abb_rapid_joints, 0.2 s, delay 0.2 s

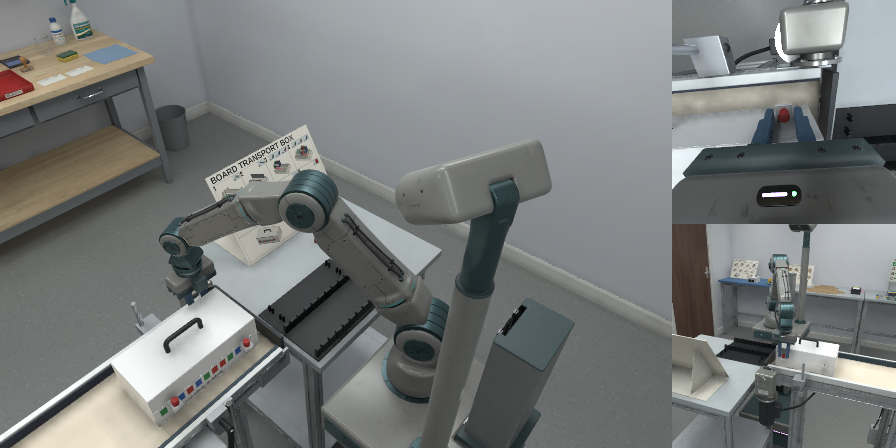R joints -23 36 3 88 -2 56 26, 571 236 123, 0 0 -100, 1 -100 0, 28. Torso joints 561. Base. Camera -246 622 1090, 51 -57 -65, -75 -67 -1
MoveAbsJ [-22.9,35.9,2.9,88.2,-2.2,56.2,25.9], vmax, fine, tool0;
g_MoveTo 27.7;
Set_torso [561.2];
Set_base [0.0,0.0,0.0];

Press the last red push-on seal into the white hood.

MoveAbsJ [-22.8,34.6,3.0,87.1,-2.1,58.6,25.7], vmax, fine, tool0;
